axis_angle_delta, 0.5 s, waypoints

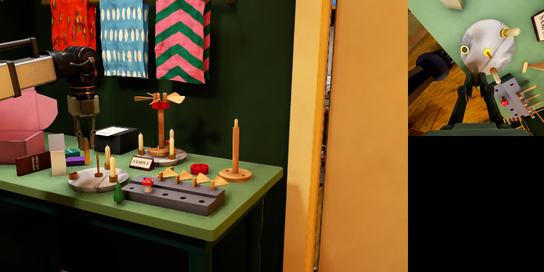R 678 -68 130, 0 0 -100, 84 -54 0, 13. Base. Camera -168 -880 426, 86 45 -24, 47 -88 0

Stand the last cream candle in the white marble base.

position: -0.1 5.5 -2.7; rotation: 0.00 0.00 1.00 3.5; gripper: 0.8
base: 0.0 0.0 0.0
